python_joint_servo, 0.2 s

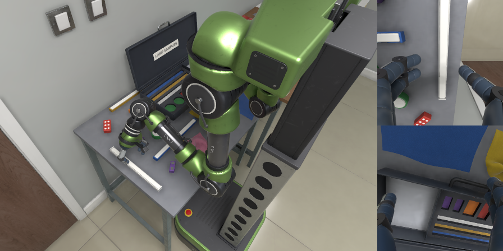R joints 18 -10 136 -31 -98 -140, 362 -369 951, 0 0 -100, -34 94 0, 126, tips 0 -75 146, 12 74 147, -12 74 147. L joints 1 -16 132 -42 -106 -113, 345 297 903, 0 0 -100, 10 99 0, 55, tips 0 36 146, 12 -35 147, -12 -36 147. Torso joints 638. Base. Camera -123 614 1761, 36 -52 -77, -78 -62 5
right.servo_j([0.307, -0.176, 2.376, -0.538, -1.708, -2.440])
right.gripper.move(0.126)
right.move_thumb(0.000, -0.075, 0.146)
right.move_index(0.012, 0.074, 0.147)
right.move_middle(-0.012, 0.074, 0.147)
left.servo_j([0.022, -0.277, 2.305, -0.726, -1.842, -1.965])
left.gripper.move(0.055)
left.move_thumb(0.000, 0.036, 0.146)
left.move_index(0.012, -0.035, 0.147)
left.move_middle(-0.012, -0.036, 0.147)
torso.move(0.638)
base.move(0.000, 0.000, 0.000)

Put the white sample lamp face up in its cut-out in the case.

left.servo_j([0.028, -0.282, 2.277, -0.724, -1.826, -1.934])
left.gripper.move(0.044)
left.move_thumb(0.000, 0.029, 0.145)
left.move_index(0.012, -0.030, 0.146)
left.move_middle(-0.012, -0.031, 0.146)
